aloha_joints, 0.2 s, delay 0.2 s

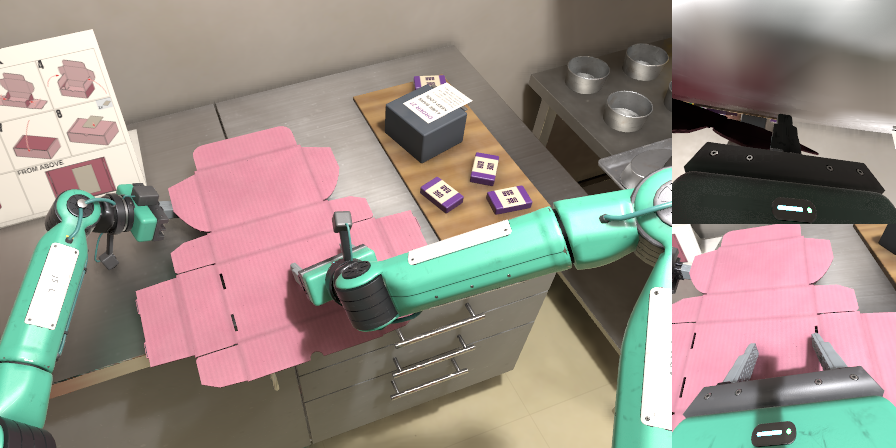R joints 121 34 -121 119 -133 60 -84, 649 -113 36, 80 9 -59, 12 -99 2, 80. L joints 82 19 -68 43 -59 62 -62, 860 75 19, 25 -83 -50, 95 30 -1, 0. Torso joints 441. Base. Camera 105 15 786, 62 -18 -76, -32 -95 -4
[1.433, 0.328, -1.181, 0.743, -1.035, 1.085, -1.074, 0.00, 2.104, 0.594, -2.107, 2.080, -2.322, 1.054, -1.470, 0.72, 0.441, 0.000, 0.000, 0.000]

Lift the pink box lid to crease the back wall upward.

[1.433, 0.323, -1.180, 0.732, -1.033, 1.089, -1.080, 0.00, 2.026, 0.587, -2.125, 2.076, -2.448, 1.063, -1.405, 0.72, 0.441, 0.000, 0.000, 0.000]
